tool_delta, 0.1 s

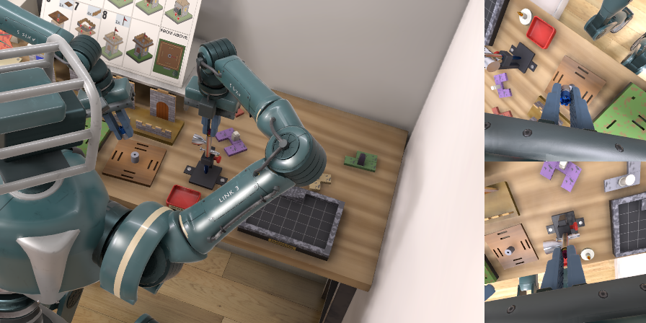R 39 1071 1004, 0 100 0, 94 0 -33, 7. L -149 1100 1004, 38 92 -14, -93 38 -5, 14. Base. Camera 1234, 8 76 65, 99 -10 0

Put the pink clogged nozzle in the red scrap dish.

R500500495500500500493 L500500500500500500493 B500500500
